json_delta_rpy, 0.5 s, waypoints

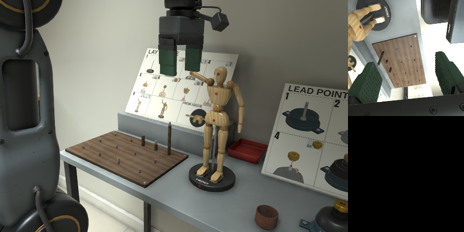R 400 21 322, 1 0 -100, -100 -7 -1, 80. Base. Camera -28 -338 387, 72 63 -31, 67 -75 3

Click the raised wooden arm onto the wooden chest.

{"arm": {"position": {"x": -1.1, "y": 0.0, "z": -1.0}, "rotation": {"roll": 0.0, "pitch": 0.2, "yaw": 0.0}}, "base": {"forward": -0.1, "left": 0.0, "turn_left": 0.0}}
